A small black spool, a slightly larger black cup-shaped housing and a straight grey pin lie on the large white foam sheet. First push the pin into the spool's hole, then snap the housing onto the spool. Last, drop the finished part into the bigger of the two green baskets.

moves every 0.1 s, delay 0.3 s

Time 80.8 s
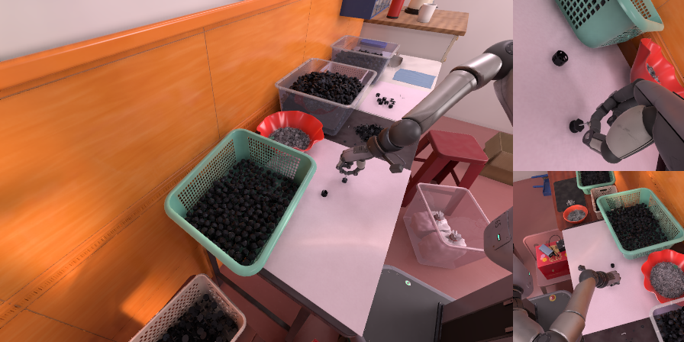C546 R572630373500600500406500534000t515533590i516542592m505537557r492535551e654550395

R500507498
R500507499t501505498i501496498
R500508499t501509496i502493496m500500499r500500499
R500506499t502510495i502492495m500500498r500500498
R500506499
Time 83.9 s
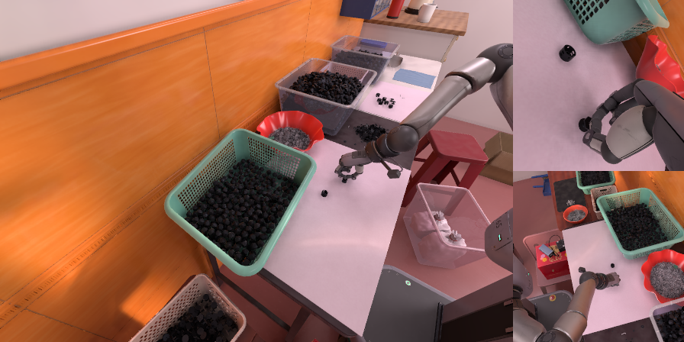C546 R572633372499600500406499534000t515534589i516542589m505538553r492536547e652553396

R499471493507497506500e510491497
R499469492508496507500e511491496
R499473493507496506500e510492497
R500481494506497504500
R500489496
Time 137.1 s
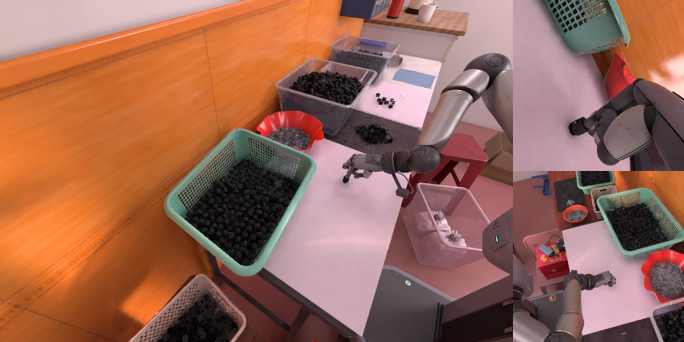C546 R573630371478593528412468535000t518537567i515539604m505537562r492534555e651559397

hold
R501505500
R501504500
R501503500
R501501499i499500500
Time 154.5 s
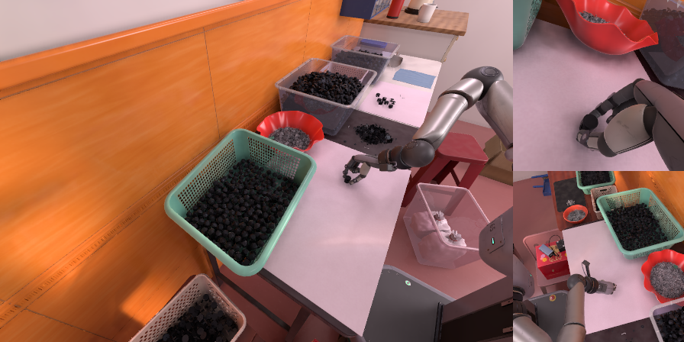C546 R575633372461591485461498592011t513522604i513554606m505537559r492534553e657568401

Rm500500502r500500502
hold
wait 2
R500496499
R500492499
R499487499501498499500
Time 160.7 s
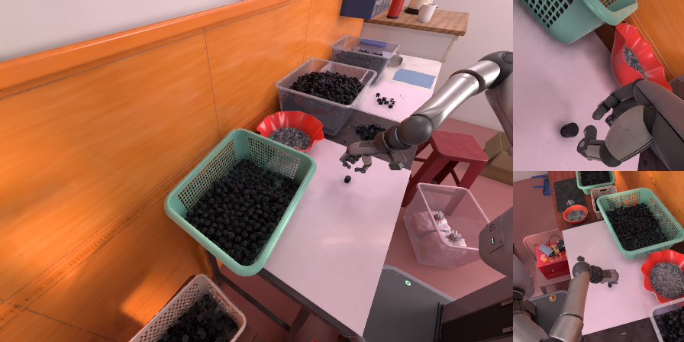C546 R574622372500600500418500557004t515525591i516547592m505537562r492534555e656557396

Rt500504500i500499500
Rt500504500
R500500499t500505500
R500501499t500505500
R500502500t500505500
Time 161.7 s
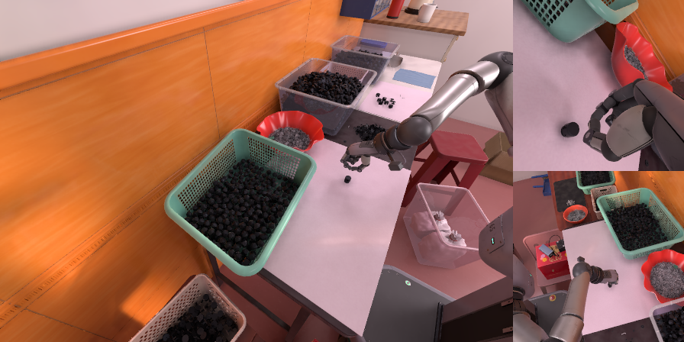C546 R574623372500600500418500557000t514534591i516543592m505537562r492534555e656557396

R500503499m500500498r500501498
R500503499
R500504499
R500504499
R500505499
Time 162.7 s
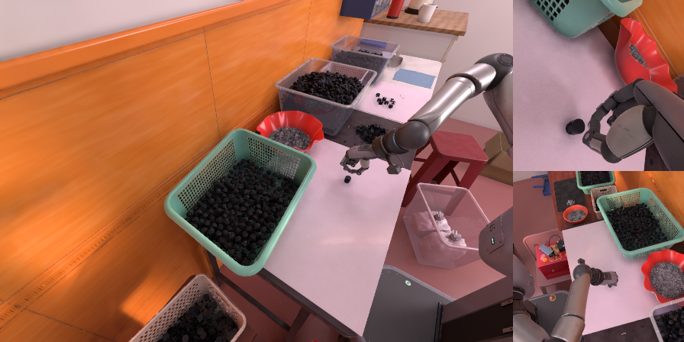C546 R574627372500600500418500557000t515533591i516542591m505537558r492535551e655559397

R500503499
hold
Rt500501499
R500500499i501499499
hold
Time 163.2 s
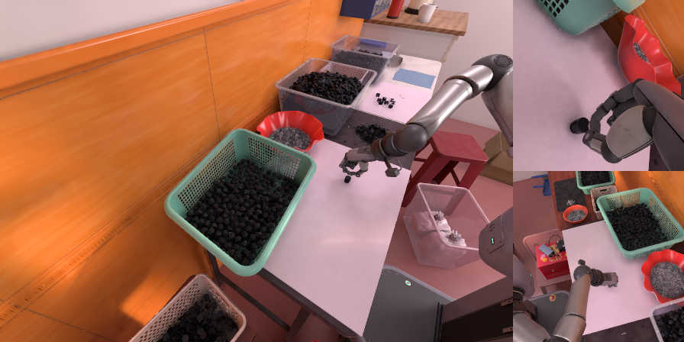C546 R574629372500600500418500557000t514533591i516542591m505537558r492535551e654559397

hold
R500501500
R500502500
R499504500
R499506499i500498499
R500507499t501502499
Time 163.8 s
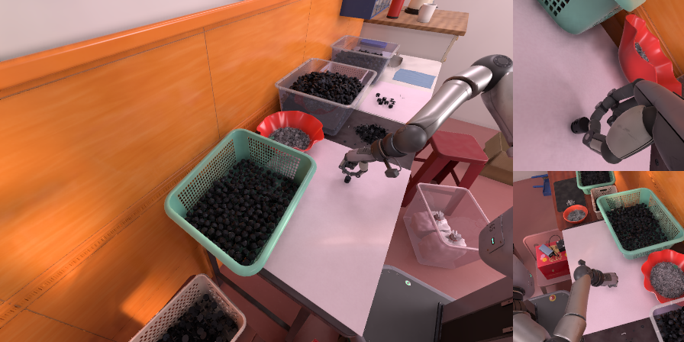C546 R574629372500600500418500557000t514533590i517542591m505537557r492535551e654560397

R500507499
R500506499
R500504499t500502499
R500503500t500504498i500497498
R500503500t501508496i501493496m500500499
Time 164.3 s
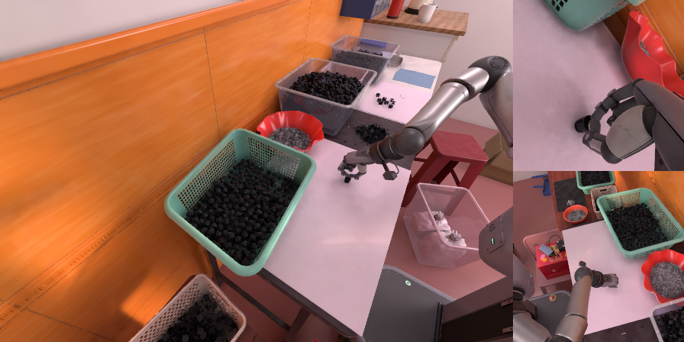C546 R574632372500600500418500558000t515533590i517542591m505537557r492535551e653561397

Rt502512494i502489493m500500498r500500498
hold
Rm500500498
Rm500500498r500501498
Rm500500498
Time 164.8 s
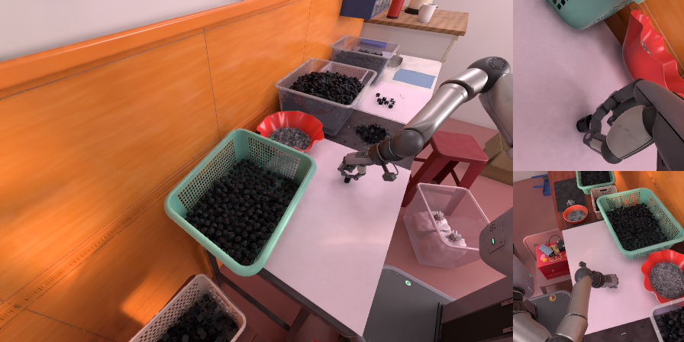C546 R574633372499600500418499557000t514534589i516542590m505537557r492535551e653561398

hold
R500503499m500501498r500501499
R500504499
R500505499
hold
R501506499
hold
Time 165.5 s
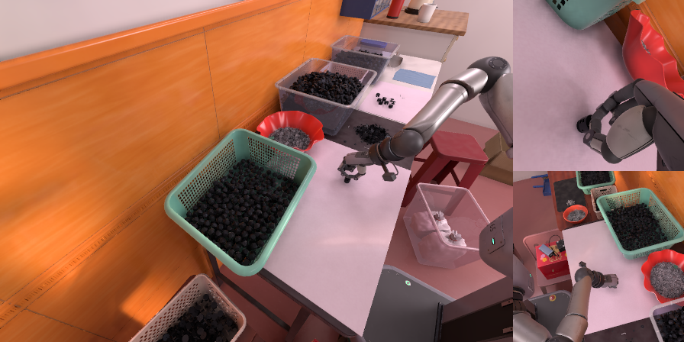C546 R574633372499600500418499557000t514534590i516542590m505538553r492536547e653561398

hold
hold
R501507500
hold
R501508500
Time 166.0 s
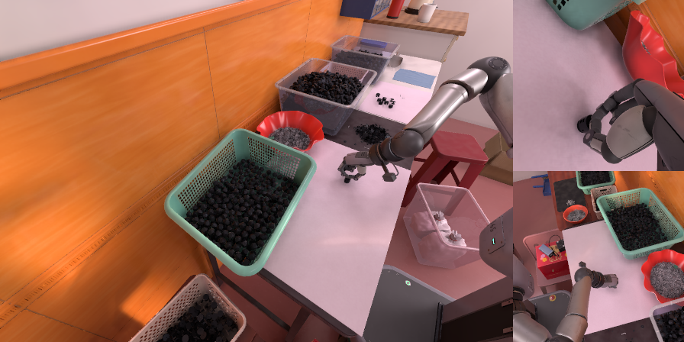C546 R574633372499600500418499557000t514534590i516542590m505538552r492537547e653561398

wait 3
R501509500
hold
hold
R501510500
hold
R502511500
hold
hold
R501509500
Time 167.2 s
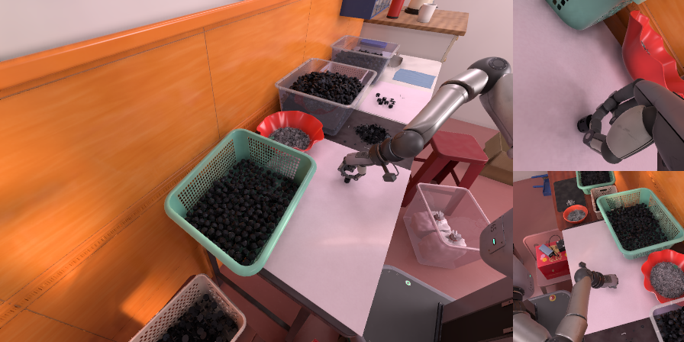C546 R574633372498600500418498557000t514534589i516542590m505538552r492537547e653561398

R501508500
R501505500
R500502500
R500497500
R500492500499502500500
R501488500498505502500
R501485499496509505500
R502486500495513507500
R503488500493515508500e510505503
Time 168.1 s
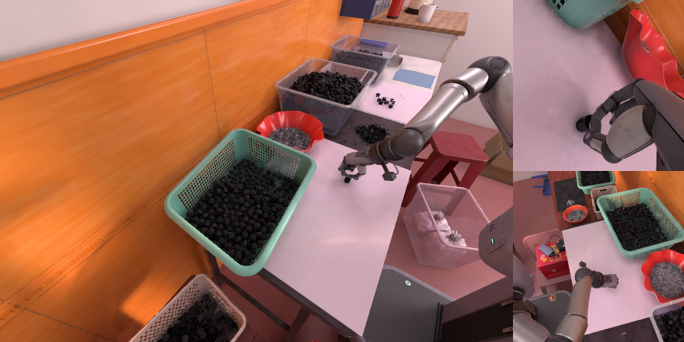C546 R574632372499600499418500558000t514534590i516542591m505538552r492537547e653560397

R503489500493517509500
R503490500492517509500
R503489500492518510500t502510494i502491494m500500499r500500499
R503490500492517509500t501504497i501496497m500501498r500501498
R503490500493517509500t501501499i501499499m500500499r500500499
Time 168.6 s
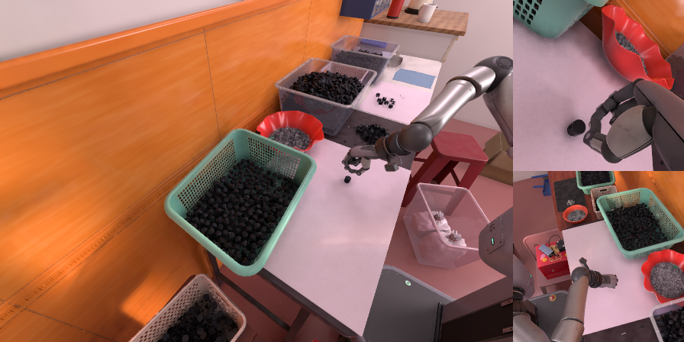C546 R575626372488599492431498573000t514534590i516542591m505538552r492537547e657561398

R503491500493516508500m500499502r500499502
R502493499495513507500m500499504r500498503
R501495499496509505500t500501499i500499499m500499505r500499504
Rr500499503
hold
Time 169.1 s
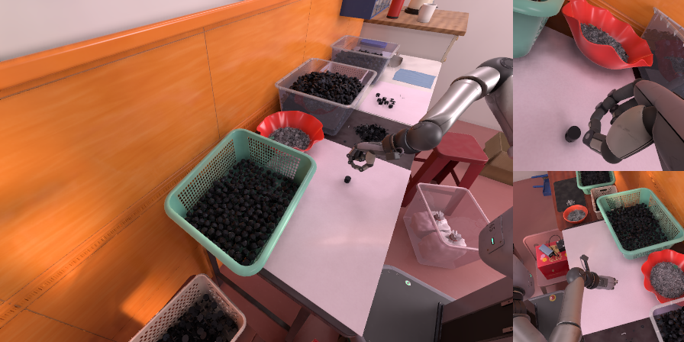C546 R576622373472595486451498587000t514533590i517542591m506538551r492537546e660562399

Rm500500501
hold
Rm500500501
Ri500499500
Rt501499503i499503505
Rt500486512i497519514m500500502r500500501
Rt495470515i496537514m500500503r500499503
Rt498463511i497541507m500500505r500499504
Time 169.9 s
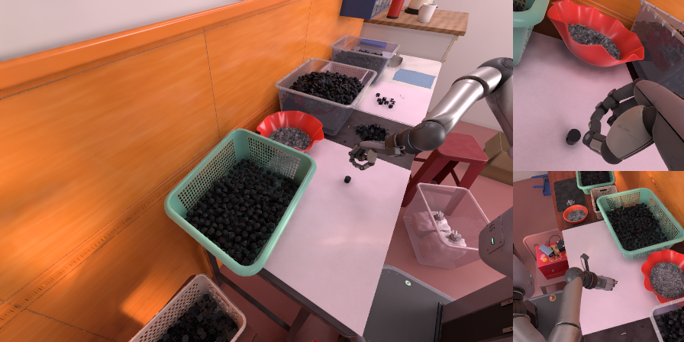C546 R576620373465593485461500592000t514533590i517543591m505537557r492535550e661562399

Rt499468503i499528500r500499504
Rt501482498
Rt501492498i500505499
Rt500497499
hold
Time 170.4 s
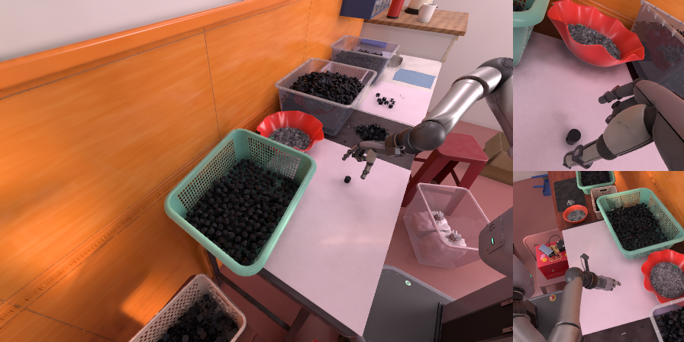C546 R576620372465593485461500592054t512495605i513586605m505537562r492534555e661562399

hold
R500501499t500509501i500496501
R500503499t500517501i500488501
R500507499i500489501
R499510499t500513500i500487500
R499513498t500512500i500487500
R498513498t500508500i500487500
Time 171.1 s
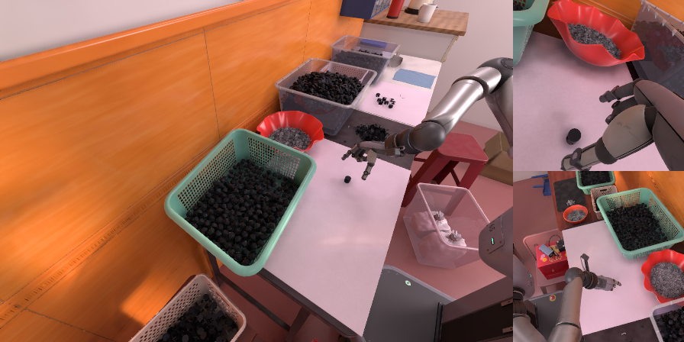C546 R576621372465593485461500592051t513497604i513584605m505537562r492534555e661562399

R498513498t500504500i500498500
R498512499t500504500i500499500m500500499r500500499
R499511499t500501500i500497500m500499500r500501500
R499510499t500499500i500497500
R498509499t500501500i500496500m500500499r500500499
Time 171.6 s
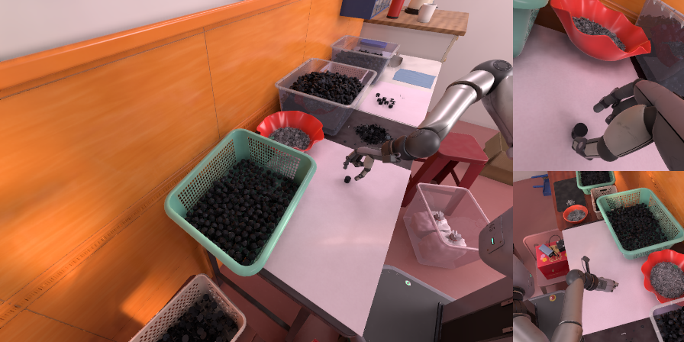C546 R575626372465593485461500592026t513513604i513566605m505537562r492534555e658563399

R498508498t500501500i500499500m500501500r500499500
R499506498t500503500i500498500m500500499r500500499
R499504499t500499500i499500500m500500501r500500501
Rt500502500i500497500m500500499r500501500
Rt499500500i500499500m500500501r500500501
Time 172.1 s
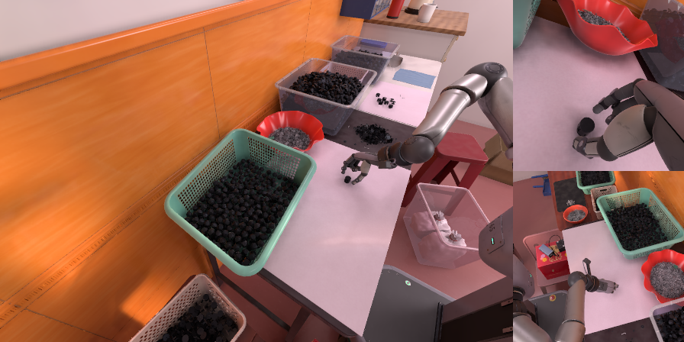C546 R575631372465593485461500592023t513515604i513564605m505537562r492534555e656565400

R500500499t500501500
Ri500501500
hold
Rt500504500i500496500
Rt500508500i500491500
Rt500503500i500497500m500500499r500500499
Rt500502500i500498500m499500500r500499500
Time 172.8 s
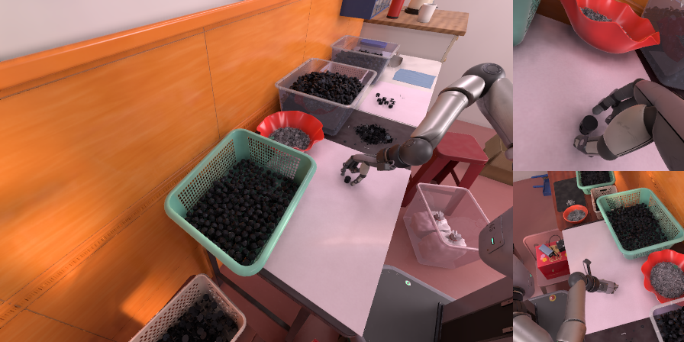C546 R575632372465593485461500592021t512516604i513563605m505537562r492534555e655566400

Rt500504500i500495500r500500501
Ri500495500r500500501
hold
Rt500503499i500496499m501500500r500500499
Rm501500498r500500498
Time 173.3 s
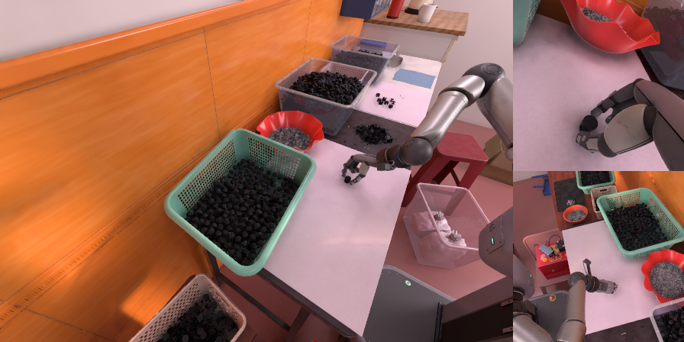C546 R575632372465593485461500592013t512521605i513557605m505536562r492533555e655566400

Rt500503499
Rm500500498r500500498
Rm500500498
hold
Rr500501499
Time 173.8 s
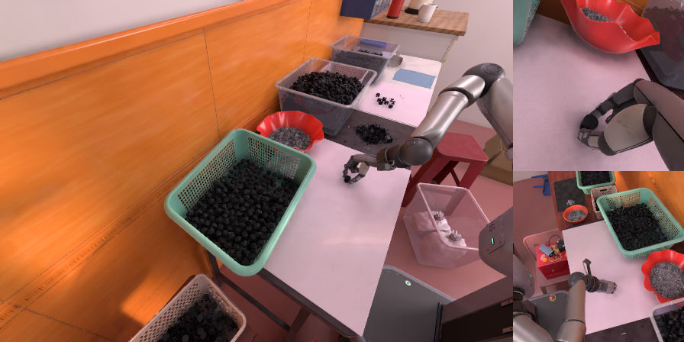C546 R575632372465593485461500592007t513525604i513553605m506537561r492534554e655566400

R500499499
R500498499
R500497499
R500494499
R500492499e503500500
R500488499e505499500
R500487499
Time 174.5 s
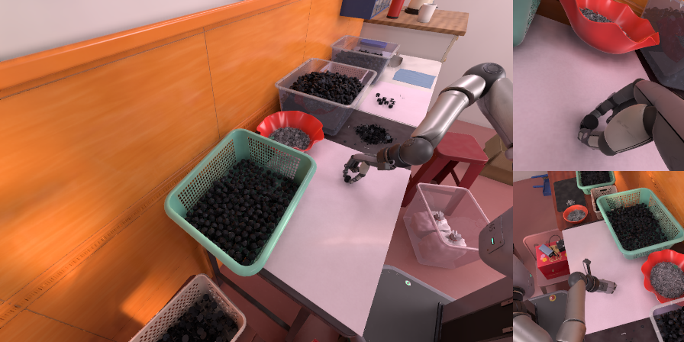C546 R575632372465593485461500592007t512525604i513553605m506537559r492535552e655565400

R499487499
R499491499
R500494499
hold
hold
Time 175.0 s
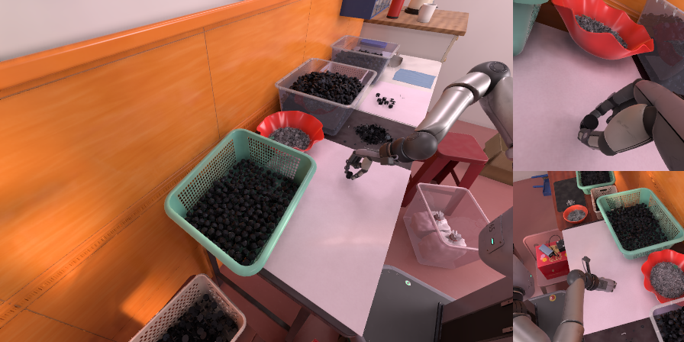C546 R575627372465593485461500592007t512525604i513553605m506537559r492535552e657564399

hold
R498493499
R497484498
R493469496
R489458494
R481453491
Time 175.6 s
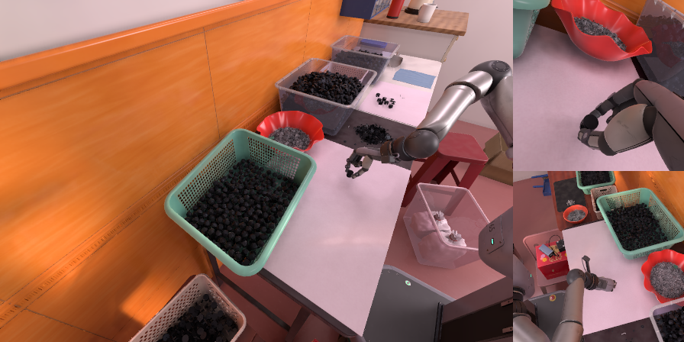C546 R575626372465593485461500592007t512525604i513553605m506537559r492535552e658564399

R473454488
R464459486
R457464484500499500500e465483482
R452473484500497500500e461489482
R448481484500495500500e459494481
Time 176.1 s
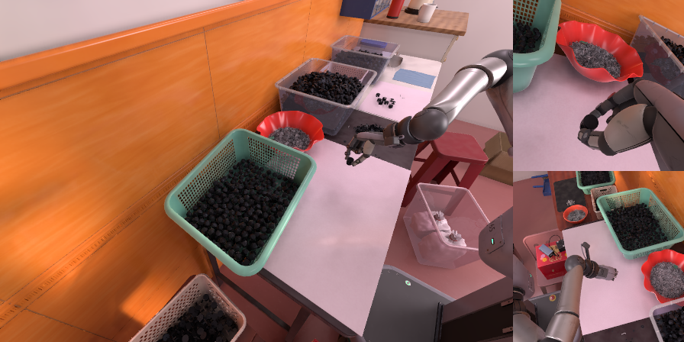C546 R568608369466593485461500592007t512525604i513553605m506537559r492535552e655555395

R445489484500493501500e458500481
R443495484500491501500
R442499484500490501500
R442500485500490501500
R443502486501490501500
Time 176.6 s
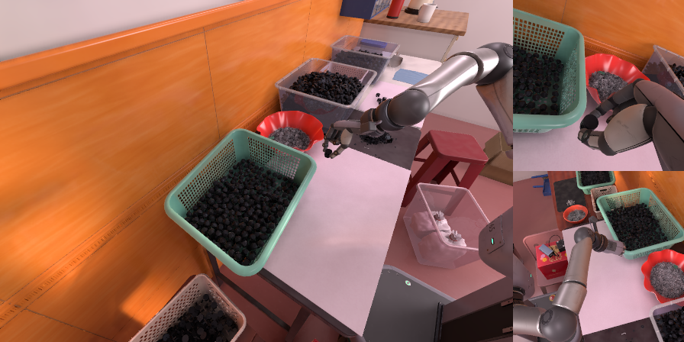C546 R547597363467593483456500590007t512525604i513553605m506537559r492535552e637550387

R446506487501491501500
R451514488501493501500
R458522490500496501500
R466530493500498501500
R473533495
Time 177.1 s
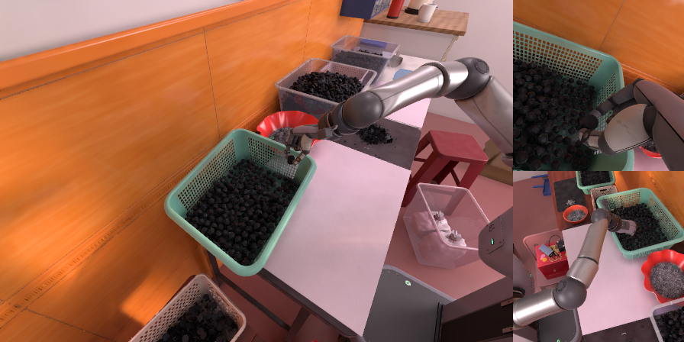C546 R521597357470593479443500582007t512525604i513553605m506537559r492535552e618555376

R483533497
R490529498
R496522499
R499515499
hold
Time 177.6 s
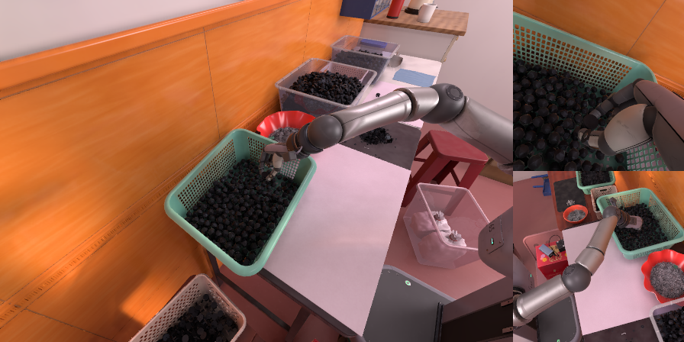C546 R505610354470593477440500580007t512525604i513553605m506537559r492535552e606565367

hold
hold
hold
hold
hold
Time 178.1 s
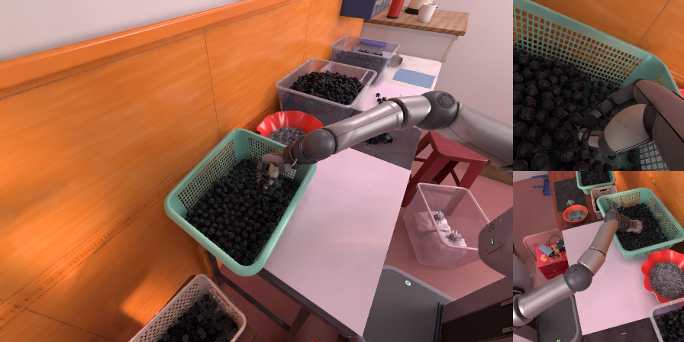C546 R504617353470593477440500580007t512525604i513553605m506537559r492535552e604569366

R502499500
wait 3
Rt500502500
Rt500501500i500499500
Rt500499500i500501500
Rt500498500i500503500
Rt500496500i500504500
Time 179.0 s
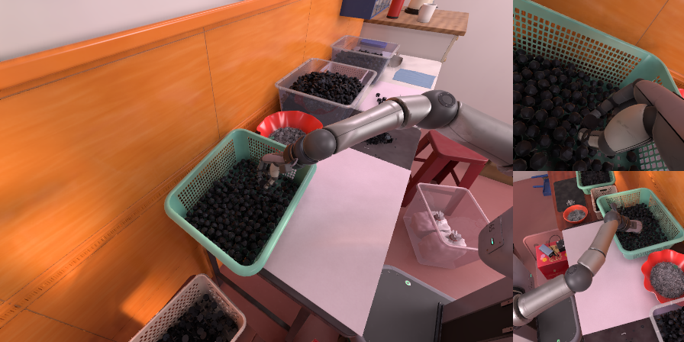C546 R505617354470593477440500580007t512525604i513553605m506537559r492535552e605568367

Rt500495500i500505500
Rt500491500i500510500m500500502r500500501
Rr500499502
Rm500500503
Rr500499502
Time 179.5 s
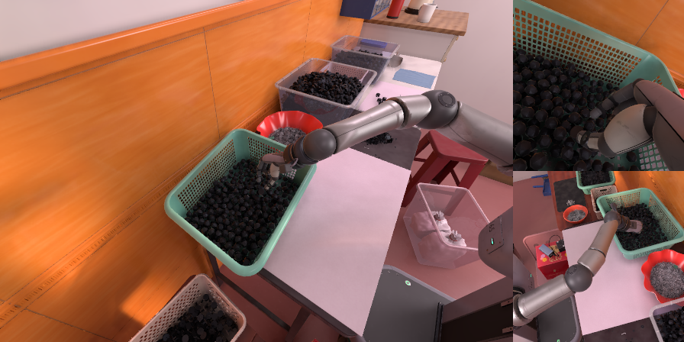C546 R505617354470593477440500580013t512521604i513557605m506537559r492535552e605568367

hold
Rr500500501
hold
hold
hold
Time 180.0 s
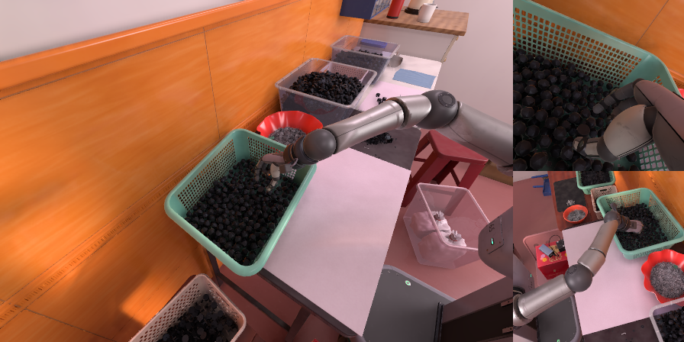C546 R505617354470593477440500580024t512514604i513565605m506536562r492533555e605568367

hold
hold
hold
hold
hold
hold
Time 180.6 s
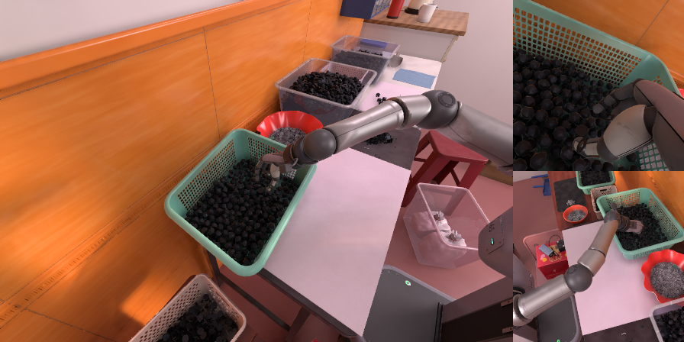C546 R505617354470593477440500580025t512514604i513565605m506536562r492534555e605568367

hold
hold
hold
hold
hold
hold
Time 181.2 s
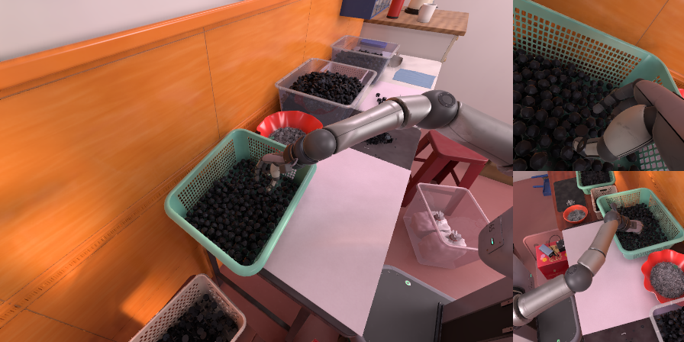C546 R505617354470593477440500580025t512514604i513565605m506536562r492534555e605568367

hold
hold
hold
hold
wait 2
R500498499
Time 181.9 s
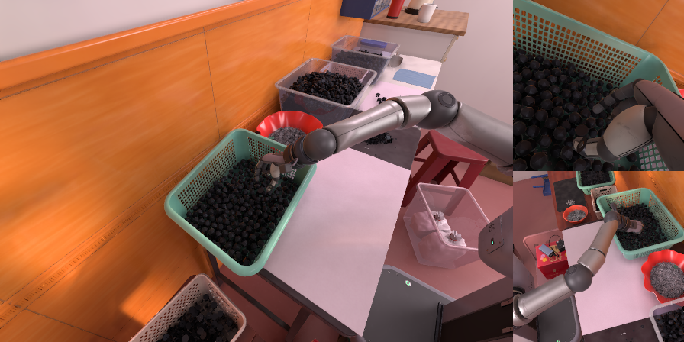C546 R505617354470593477440500580025t512514604i513565605m506536562r492534555e605568367

R501493499
R502485499
R505471500
R507460500
R511453501
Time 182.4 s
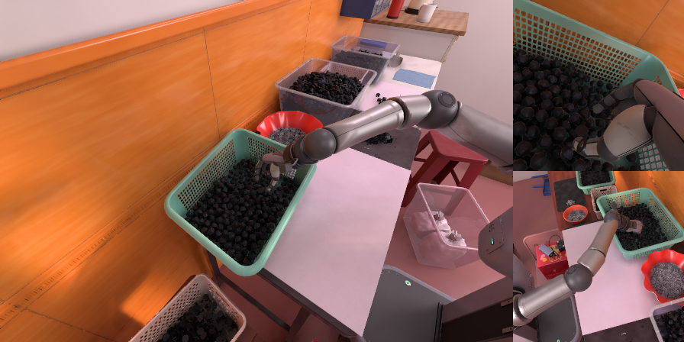C546 R505616354470593477440500580025t512514604i513565605m506536562r492534555e605568367

R515453501
R525460503
R536468505
R547477506
R553481507
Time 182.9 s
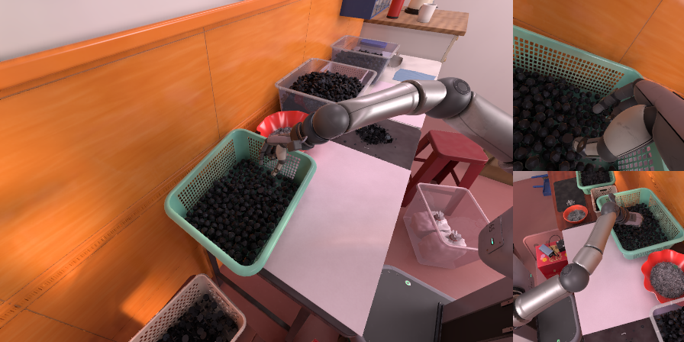C546 R507602354470593478440500580025t512514604i513565605m506536562r492534555e609560368

R556484508
R556484508
R554485507
R551486506
R540490505
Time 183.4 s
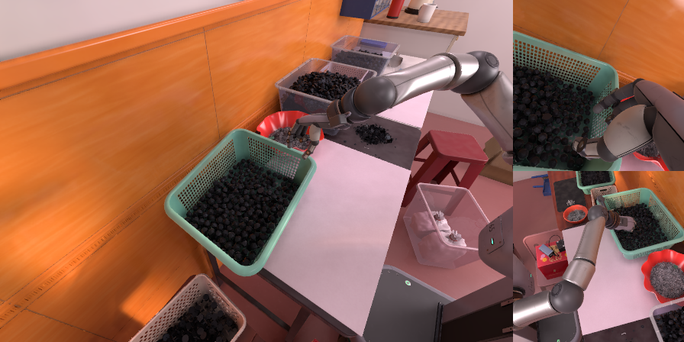C546 R528589357469592478440499580025t512514604i513565605m506536562r492534555e625551379

R528493504e523502511
R515496502
hold
R501499499
hold
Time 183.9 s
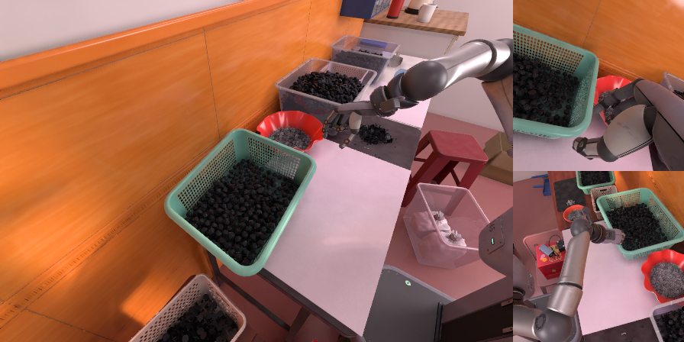C546 R549583360469592478440499580025t512514604i513565605m506536562r492534555e643548387

hold
hold
hold
R499500498
hold
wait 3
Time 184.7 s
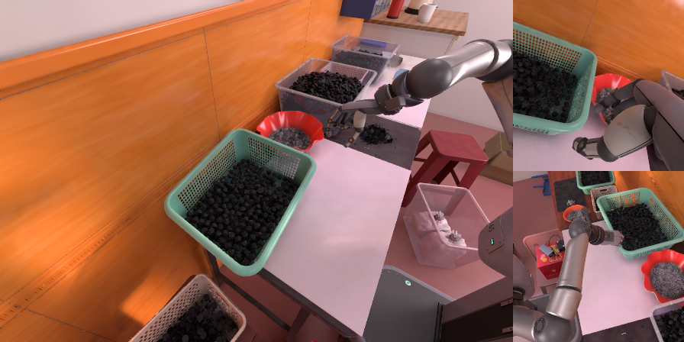C546 R550583360470593477440500580025t512514604i513565605m506536562r492534555e644548388

R500500499
hold
hold
hold
hold
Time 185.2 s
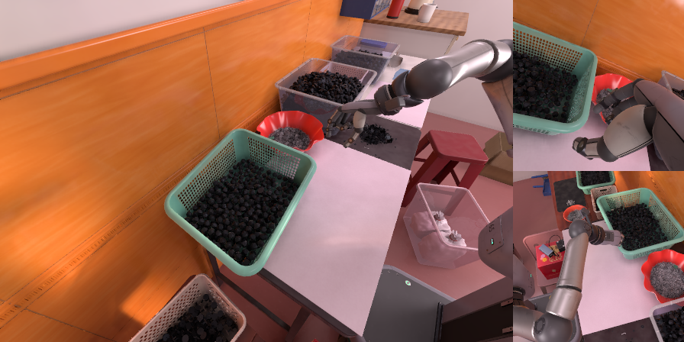C546 R550583360470593477440500580025t512514604i513565605m506536562r492534555e644548388

hold
hold
hold
hold
hold
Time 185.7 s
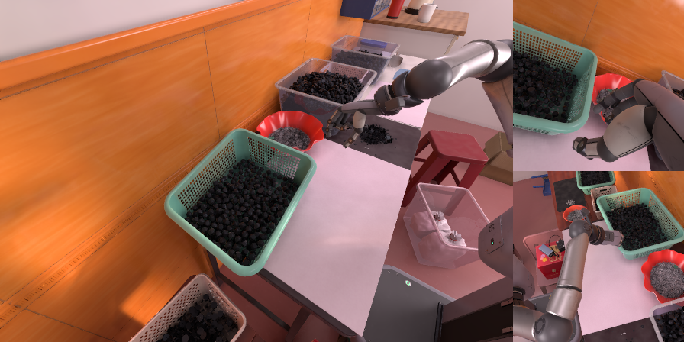C546 R550583360470593477440500580025t512514604i513565605m506536562r492534555e644548388

done
